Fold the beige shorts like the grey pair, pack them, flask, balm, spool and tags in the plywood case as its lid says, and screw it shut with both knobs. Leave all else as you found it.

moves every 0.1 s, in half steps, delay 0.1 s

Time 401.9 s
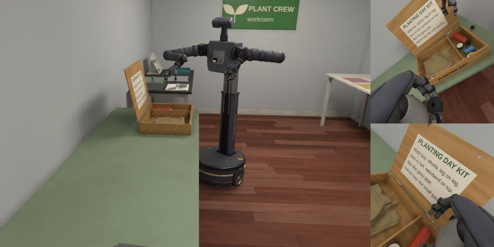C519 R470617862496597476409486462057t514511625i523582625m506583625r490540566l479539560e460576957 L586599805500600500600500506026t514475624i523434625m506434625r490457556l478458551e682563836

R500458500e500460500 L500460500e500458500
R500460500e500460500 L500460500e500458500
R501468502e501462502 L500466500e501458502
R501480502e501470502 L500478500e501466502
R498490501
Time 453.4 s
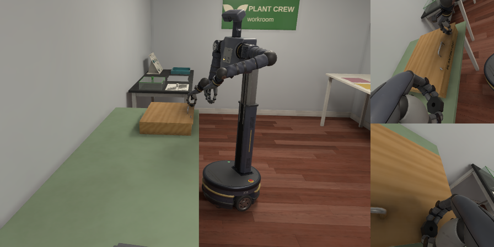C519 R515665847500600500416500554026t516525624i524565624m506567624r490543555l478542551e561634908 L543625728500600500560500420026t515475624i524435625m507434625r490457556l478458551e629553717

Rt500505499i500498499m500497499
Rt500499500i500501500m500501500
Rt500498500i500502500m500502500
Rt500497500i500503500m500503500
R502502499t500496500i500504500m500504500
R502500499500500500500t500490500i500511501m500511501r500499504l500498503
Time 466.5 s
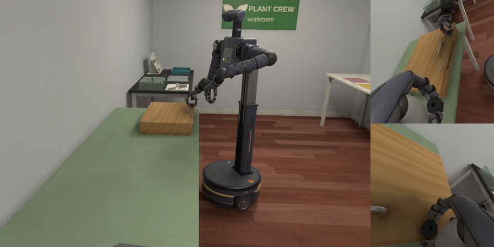C519 R515666847500600500416500554051t515514624i524580625m506580625r490541560l478541555e559633909 L543625728500600500560500420025t515475624i524434625m506434625r490457556l478458551e629553717

Rr500499505l500500503
Rr500499505l500500502
R500500500500490500500
R500498500500474500500
R500498500500454500500
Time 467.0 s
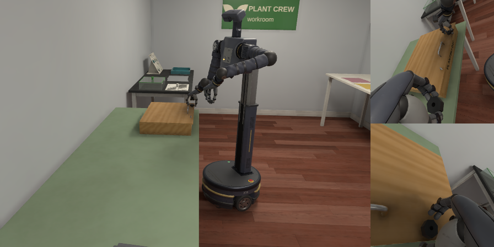C519 R515665847500600500412500547052t515513624i524581625m506580625r490540566l478540559e558633912 L543625728500600500560500420025t515475624i524434625m506434625r490457556l478458551e629553717

R500500500500436500500l501500501
R501500502500424500500e456470582
R503500501500420500500
R502500499499418498500
R502500499499418498500
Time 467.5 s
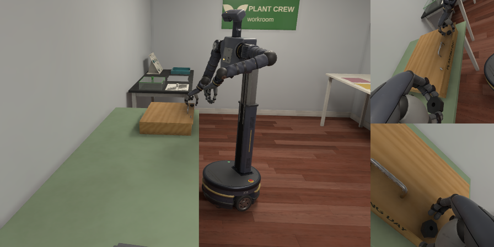C519 R515666847500600501402500480052t515513624i524581625m506580625r490540566l479539560e547625932 L543625728500600500560500420025t515475624i524434625m506434625r490457556l478458551e629553717

R501498502498420501500e442440572
R503500501498420501500
R501500502499418498500
R501500502499418498500
R498498501499420498500
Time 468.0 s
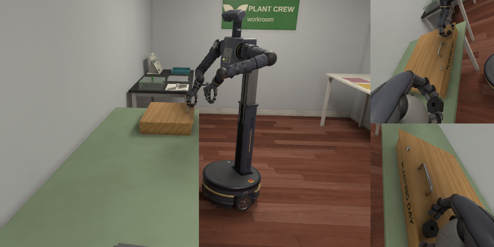C519 R516666847500600501442500418052t516513624i524581625m506580625r490540566l479539560e532609947 L543625728500600500560500420025t515475624i524434625m506434625r490457556l478458551e629553717

R500498500499420498500
R500500500499418498500
R498500501499418498500
R496498502499420498500
R496500502500422500500
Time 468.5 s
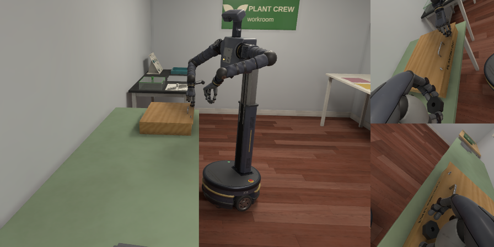C519 R516665847500600501513501401052t516513624i524581625m506580625r490540566l479539560e515592946 L543625728500600500560500420025t515475624i524434625m506434625r490457556l478458551e629553717

R498500501500422500500
R500500500499420498500
R500498500499418498500
R500498500500418500500
R500498500500418500500
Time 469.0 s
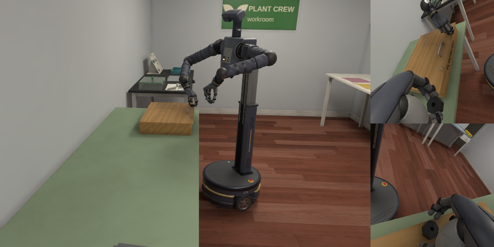C519 R516665848500600500576500435052t516513624i524581625m506580625r490540566l479539560e506589933 L543625728500600500560500420025t515475624i524434625m506434625r490457556l478458551e629553717

R500500500500418500500
R498500501500418500500e476498427
R498500501500418500500
R498500501500418500500
R498500501501420502500
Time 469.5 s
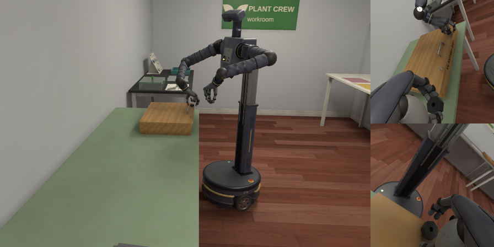C519 R515665848500600499600500506052t516513624i524581625m506580625r490540566l479539560e501590915 L543625728500600500560500420025t515475624i524434625m506434625r490457556l478458551e629553717

R500500500501420502500e487486430
R497500499501420502500
R497500499502426499500
R500500500502442499500
R500500500500464500500
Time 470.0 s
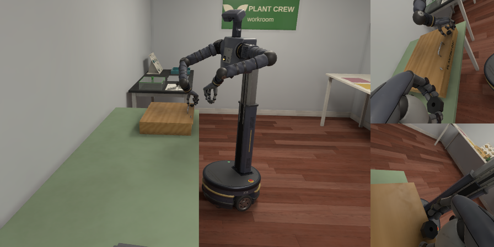C519 R515665848500600500574500568052t516513624i524581625m506580625r490540566l479540560e499587899 L543625728500600500560500420025t515475624i524434625m506434625r490457556l478458551e629553717

R501500502500484500500
hold
R500500500
Rt499508500i499492500m500493500
Rt499512500i499488500m500488500
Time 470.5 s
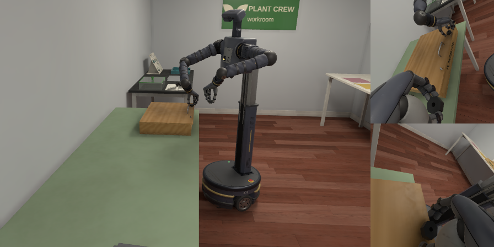C519 R515665848500600500569500573050t515514624i524579625m506579625r490540566l479540560e499587898 L543625728500600500560500420025t515475624i524434625m506434625r490457556l478458551e629553717

Rt500512500i500488500m500488500
Rt500510500i500488500m500488500
Rt500498500i500495500m500495500
Rt500497500i500495500m500501500
Rt501508498i499498499m500497498r500500499l500500499
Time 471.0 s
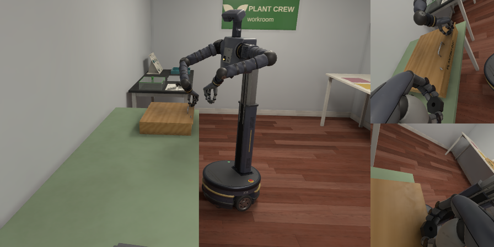C519 R515665848500600500569500573030t515521625i524565626m506568626r490540566l479540560e499587898 L543625728500600500560500420025t515475624i524434625m506434625r490457556l478458551e629553717

Rt501517496i499494498m500493497r500500497l500500497
Rt502520495i499492497m500491497
Rt501515497i499493498m500493498r500500497
Ri499492498m500492498r500500497l501501498
Rl501501498
Rr500500497l501501498
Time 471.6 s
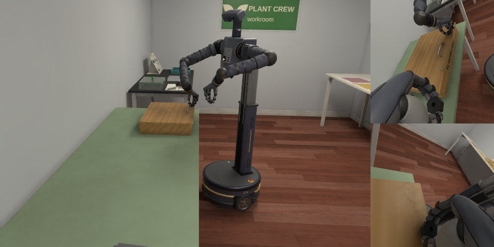C519 R515665848500600500569500573027t515524624i524564625m506566625r490540561l479540555e499587898 L543625728500600500560500420025t515475624i524434625m506434625r490457556l478458551e629553717

Ri499493498r500500497l500500498
hold
R500500500500504500500r500501497l500500498
R501500502500516500500
R501500502500530500500
R501500502500542500500r499501499l500501498
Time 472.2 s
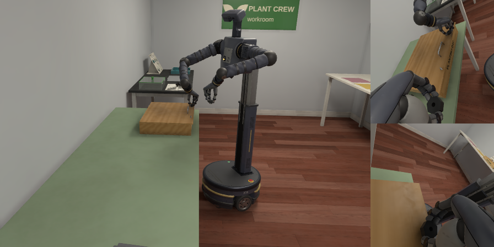C519 R515665848500600500574500567026t514524624i524564625m506566625r490541558l479541552e499588900 L543625728500600500560500420025t515475624i524434625m506434625r490457556l478458551e629553717

R501500502498552501500e500502536
R503500501500556500500
R502500499500556500500t503516496r500501499
R500500500500554500500t503518496i499493498m499492497
R501500502500554500500t503519495r500502499
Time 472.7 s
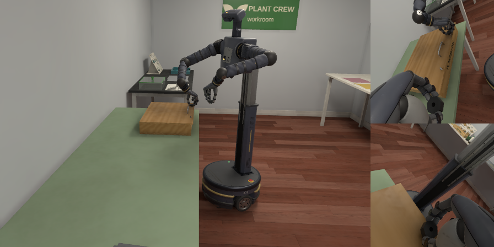C519 R515665848500600500597500524026t514524624i524564625m506566625r490542556l478542551e500589911 L543625728500600500560500420025t515475624i524434625m506434625r490457556l478458551e629553717

R501500502500554500500m500491496
R502500499498556501500t504520494i499491497m500490496
R503500501498556501500t505521494e509498549
R501500502500554500500i498491497
R501500502500554500500
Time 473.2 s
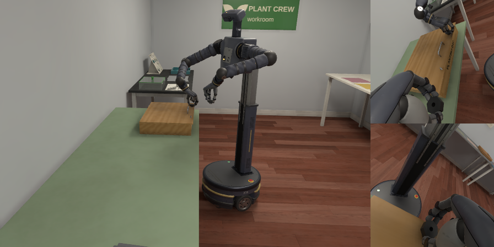C519 R516665847500600500596500473026t514524624i524564625m506566625r490543556l478542551e503590924 L543625728500600500560500420025t515475624i524434625m506434625r490457556l478458551e629553717

R503500501500554500500
R503500501500556500500
R501500502498556501500
R501500502498554501500e514492542
R503500501500554500500
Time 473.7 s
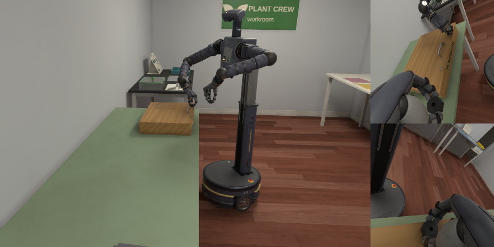C519 R516666847500600500571500429026t514525624i524564625m506566625r490543556l478542551e508589936 L543625728500600500560500420025t515475624i524434625m506434625r490457556l478458551e629553717

R503500501500554500500 Lt499479494m499511496
R501500502500554500500
R501500502500556500500
R503500501500556500500
R503500501500554500500
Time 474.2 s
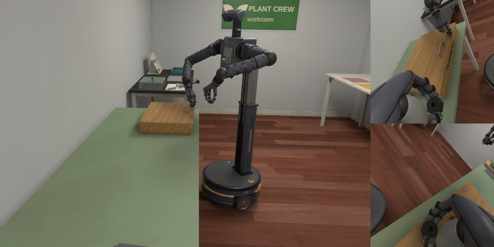C519 R516666847501600500527500404026t514525624i524565625m506566625r490543556l478542551e513590944 L543625728500600500560500420025t514474624i524434625m505433625r490457556l478458551e629553717

R503500501501554502500
R503500501501556502500
R503500501500556500500
R503500501500556500500
R503500501501556502500
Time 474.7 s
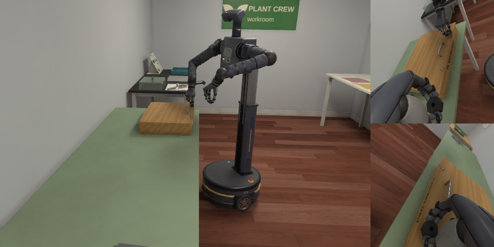C519 R516666847501600500477500403026t514525624i524565625m506567625r490543556l478542551e523599949 L543625728500600500560500420025t514474624i524434625m505433625r490457556l478458551e629553717

R502500499501556502500 Lt502479494
R502500499501556502500
R502500499501556502500t506520495m500488496e536546482
R500500500501556502500
R502500499502556499500
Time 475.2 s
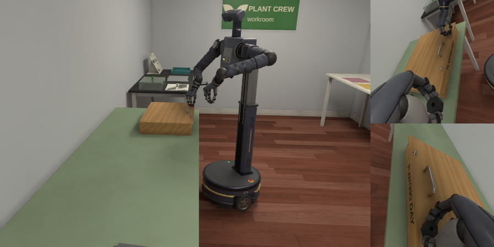C519 R515666847500600499432499427026t515525624i524565625m506566625r490543556l478542551e534611945 L543625728500600500560500420025t515474624i524434625m505433625r490457556l478458551e629553717

R502500499502556499500
R502500499503556501500
R502500499503556501500
R502500499500556500500
R502500499500556500500e532536448
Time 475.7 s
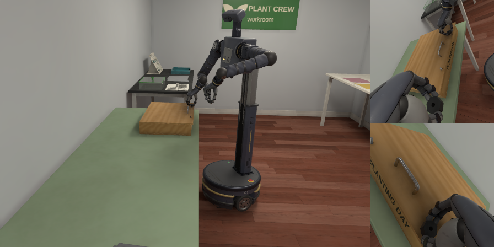C519 R515666847500600499405500470026t516525624i524565625m506566625r490543556l478542551e544623935 L543625728500600500560500420025t515474624i524434625m505433625r490457556l478458551e629553717

R502500499503556501500
R502500499503554501500
R502500499502556499500t502521494
R502500499502556499500
R502500499502556499500e525518438
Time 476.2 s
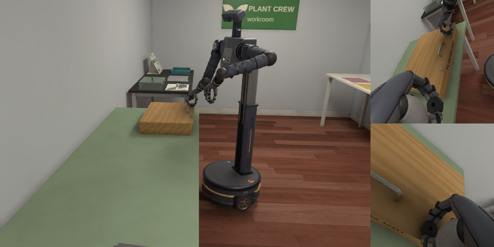C519 R515666847500600499402500521026t516525624i524565625m506566625r490543556l478542551e553631920 L543625728500600500560500420025t515474624i524434625m505433625r490457556l478458551e629553717

R502500499502550499500
R502500499502540499500
R502500499502526499500
R502500499500512500500
hold
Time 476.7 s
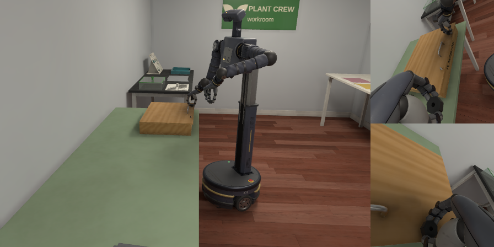C519 R515666847500600500416500554026t515525624i524565625m506566625r490543556l478542551e556633910 L543625728500600500560500420025t515474624i524434625m505433625r490457556l478458551e629553717

hold
Rt502511498i499494499m500494498
Rt500501500i500499500m500499500
Rt500499500i500501500m500501500
Rt500497500i500503500m500502500
Rt500496500i500504500m500503500
Rt500493500i500508500m500508500r500499502l500499501
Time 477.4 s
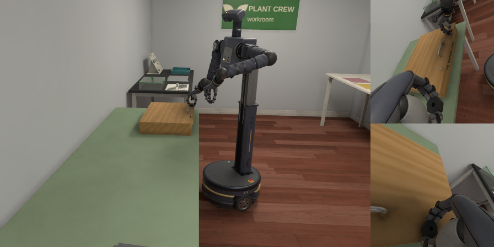C519 R515666847500600500416500554032t515522624i524568626m506569626r490543556l478542551e556633910 L543625728500600500560500420025t515474624i524434625m505433625r490457556l478458551e629553717

Rt500491500i500512500m500514499r500498503l500499503
Rm500511500r500498506l501498506
Rm500505500r500499504
Rl500499503
Rr500500502l500500502
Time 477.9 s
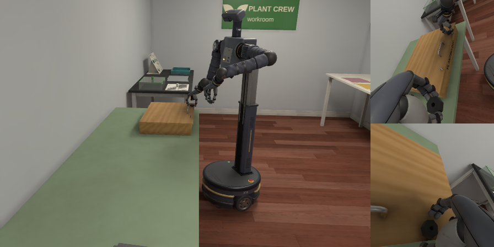C519 R515666847500600500416500554053t515513624i524580626m506581626r490541562l478539557e556633910 L543625728500600500560500420025t515474624i524434625m505433625r490457556l478458551e629553717

Rr500500502
R500500500500492500500l501500502
R500500500500476500500r500500502
R500498500500458500500r500500502l500500502
R501498502500438500500e464480567
R501500502500424500500r500499501l500500501
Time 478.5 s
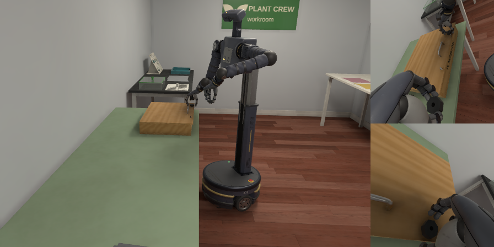C519 R515666847500600500404500527053t515513624i524580626m506581626r490541565l478539559e552630919 L543625728500600500560500420025t515474624i524434625m505433625r490457556l478458551e629553717

R500500500500418500500r500499501
R502500499500418500500
R503500501500418500500e448446578
R503498501497418499500
R502498499497418499500
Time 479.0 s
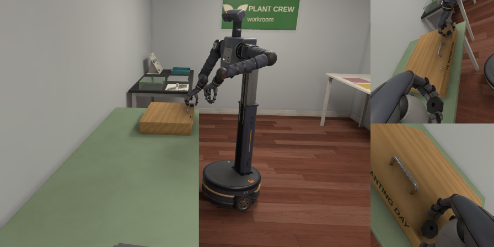C519 R515666847500600501412500453053t515513624i524580626m506581626r490540566l478539560e540618940 L543625728500600500560500420025t515474624i524434625m505433625r490457556l478458551e629553717

R502500499499418498500
R501500502500418500500
R499500503499418498500e436428528
R498498501499418498500
R498500501499420498500
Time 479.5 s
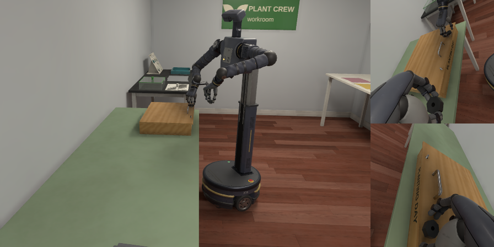C519 R516666847500600501468501405053t515513624i524580626m506581626r490540566l478539560e524601948 L543625728500600500560500420025t515474624i524434625m505433625r490457556l478458551e629553717

R500500500499420498500
R498498501497420499500
R496498502497422499500e438440462
R496500502500424500500
R497500499500422500500
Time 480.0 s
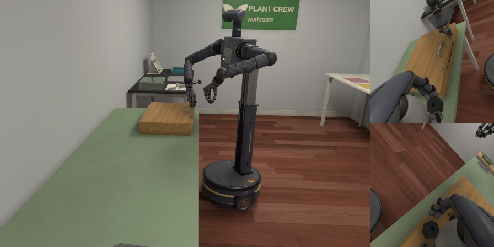C519 R516666848499600500539500408053t515513624i524580626m506581626r490540566l478539560e509586941 L543624728500600500560500420025t515474624i524434625m505433625r490457556l478458551e629553717

R500500500502420499500
R500498500500418500500
R500498500500418500500
R500500500500418500500
R497500499500418500500e478500426
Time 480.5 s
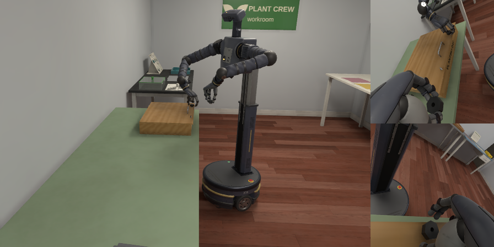C519 R516666848500600500591500459053t515513624i524580626m506581626r490540566l478539560e502587926 L543625728500600500560500420025t515474624i524434625m505433625r490457556l478458551e629553717

R498500501500418500500
R498500501500418500500
R498500501502418499500
R498500501501418502500e488486428
R500500500501420502500
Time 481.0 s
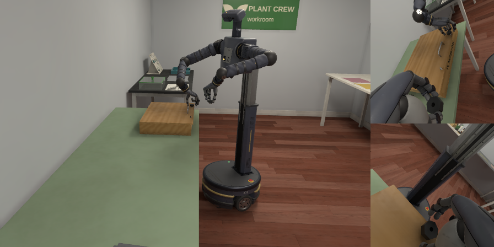C519 R515666848500600499594500534053t515513624i524580626m506581626r490540566l478539560e498586907 L543625728500600500560500420025t515474624i524434625m505433625r490457556l478458551e629553717

R497500499501424502500
R499500498500440500500
R500498500500458500500
R501500502500478500500
hold
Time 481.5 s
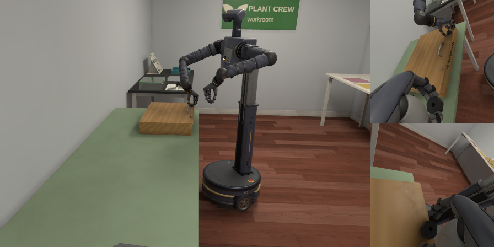C519 R515666848500600499567500574053t515513624i524580626m506581626r490540566l478539560e498584897 L543625728500600500560500420025t515474624i524434625m505433625r490457556l478458551e629553717

hold
Rt500506500i500494500m500494500
Rt500512500i500488500m500488500
Rt500512500i500488500m500488500
Rt500511500i500487500m500487500
Ri500494500m500494500
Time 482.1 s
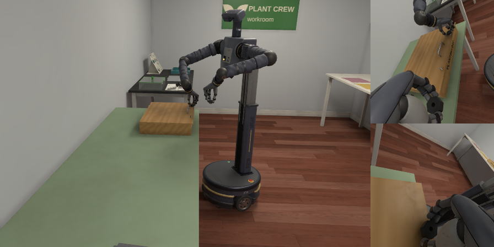C519 R515666848500600499567500574031t515523625i524569626m506569626r490540566l478539560e498584897 L543625728500600500560500420025t515474624i524434625m505433625r490457556l478458551e629553717

Rt500501499i500499499m500499499
Rt501509497i499497498m500496497r500500499l501500499
Rt502518495i498493497m500492496r500500497l501500497
Rt502522494i498490497m499490496
Rr500500497
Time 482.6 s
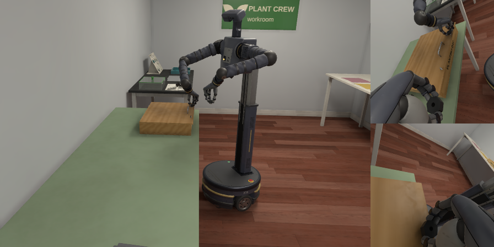C519 R515666848500600499567500574026t515525624i523565625m506567625r490540563l479539557e498584897 L543625728500600500560500420025t515474624i524434625m505433625r490457556l478458551e629553717

R501498502m499490497r500500497l501500497
hold
Rr500500497
R501498502500504500500r500501497l500500498
R501498502500514500500
R501498502500526500500
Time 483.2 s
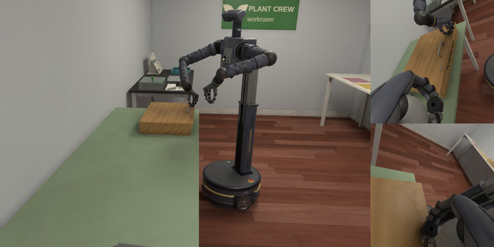C519 R515666848500600500569500572026t514524624i523565625m505566625r490540559l479539554e498585897 L543625728500600500560500420025t515474624i524434625m505433625r490457556l478458551e629553717

R503498501500542500500t502521494i499491498r500501498l500501498
R503498501500552500500e499502534
R503498501500554500500
R503498501500554500500r499501499l500501499
R503498501500556500500
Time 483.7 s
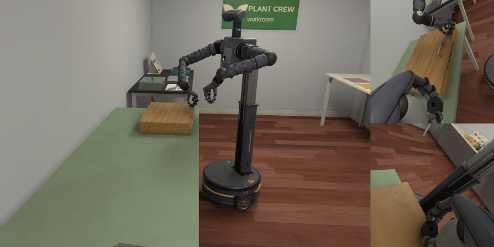C519 R515666848500600500592500538026t513525624i524564625m505566625r490541557l479540552e498586906 L543625728500600500560500420025t515474624i524434625m505433625r490457556l478458551e629553717

R503500501500556500500
R503500501500556500500e506500548
R503498501497556499500
R503498501497554499500
R503498501500554500500
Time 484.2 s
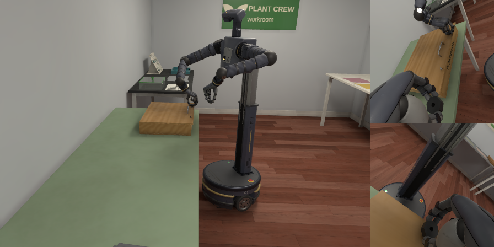C519 R515666848500600500599500487026t513525624i524564625m505566625r490542556l478541551e501587920 L543625728500600500560500420025t515474624i524434625m505433625r490457556l478458551e629553717

R502498499500556500500t505521494r500501499l500501500
R502498499500556500500e511496548
R503498501498554501500
R503498501498554501500 Lt502480494i498509497m501512495
R502498499500556500500
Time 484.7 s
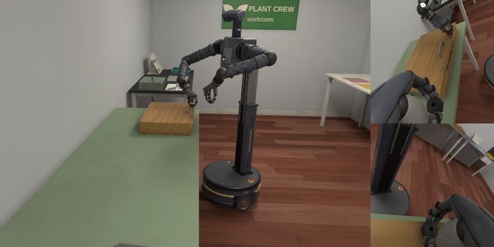C519 R516666847500600500580500440026t513525624i524564625m505566625r490543556l478542551e504587932 L543625728500600500560500420025t515474624i523434625m505433625r490457556l478458551e629553717

R502498499500556500500
R503500501500554500500e512488537
R503500501501554502500
R502500499501556502500
R503500501500556500500
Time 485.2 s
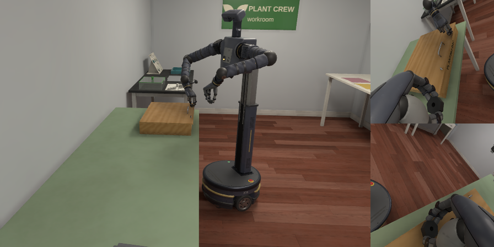C519 R516666847500600500540500408026t513525624i524565625m505566625r490543556l478542551e508585941 L543625728500600500560500420026t515475624i523434625m507434625r490457556l478458551e629553717

R503500501500554500500
R503500501500554500500
R502500499501556502500t506520494m500490496
R502500499501556502500
R502498499501556502500
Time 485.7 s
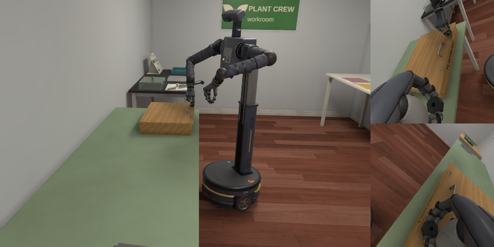C519 R516666847501600500490500401026t513525624i524565625m505566625r490543556l478542551e518594947 L543625728500600500560500420026t515475624i523434625m507434625r490457556l478458551e629553717

R502500499500556500500
R502500499500556500500
R502498499501556502500
R502498499501556502500
R502498499501556502500i498490497
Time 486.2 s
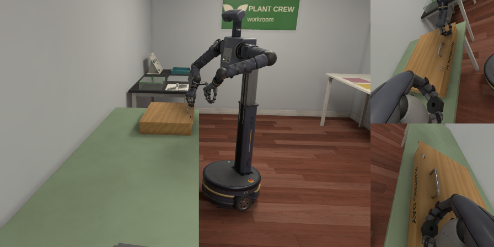C519 R515666847501600499442500418026t514525624i524565625m505567625r490543556l478542551e529606947 L543625728500600500560500420026t515475624i523434625m507434625r490457556l478458551e629553717

R502498499501556502500e532546470
R502498499503556501500
R502498499502558499500
R502498499502558499500
R502498499503556501500
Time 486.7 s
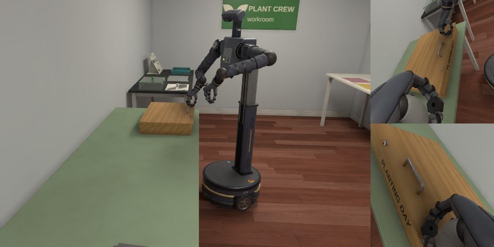C519 R515666847501600499409500458026t515525624i523565625m505567625r490543556l478542551e538618938 L543625728500600500560500420026t515475624i523434625m507434625r490457556l478458551e629553717

R502498499503556501500e530538449
R502498499500556500500
R500498500502556499500 Lt500479494i499508498
R500498500502556499500t503520495i499489497
R502498499503556501500
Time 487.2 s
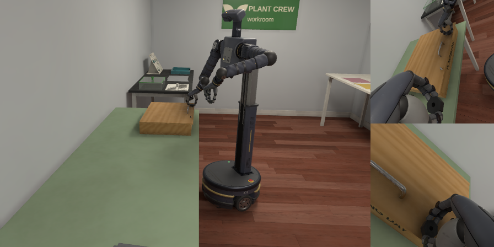C519 R515666847500600499400500508026t515525624i523565625m505566625r490543556l478542551e547627924 L543625728500600500560500420026t515475624i523434625m507434625r490457556l478458551e629553717

R502498499503556501500e523522439
R500500500502552499500
R500500500502542499500
R500498500500530500500e527512464
R500498500500514500500
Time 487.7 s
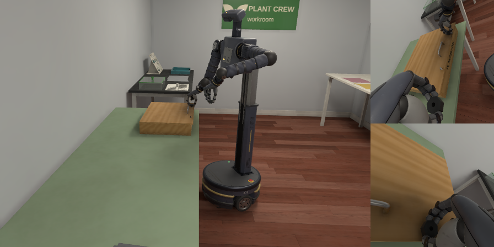C519 R515666847500600500414500551026t514525624i524565625m505566625r490543556l478542551e553632912 L543625728500600500560500420026t515475624i523434625m507434625r490457556l478458551e629553717

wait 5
R502498499
hold
hold
Rt502513497i499493498m501493498
Rt500503500i500498500m500498500
Rt500499500i500501500m500501500
Rt500498500i500502500m499502500
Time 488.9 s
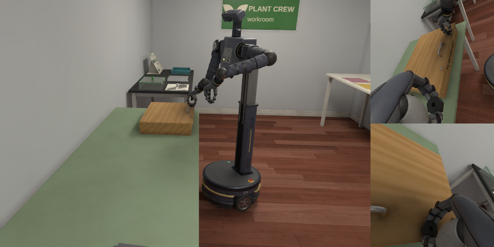C519 R515666847500600500416500554029t514524625i524567626m506568626r490543556l478542551e554632911 L543625728500600500560500420026t515475624i523434625m507434625r490457556l478458551e629553717

Rt500497499i500503499m500503499
Rt500495500i500507500m500505500r500500501l500500501
Rt501489500i499514500m501513499r500498504l501498503
Rt501492500i499511500m501510500r500499504l501497504
Rr500498506l500499503
Rr500499505l500500502
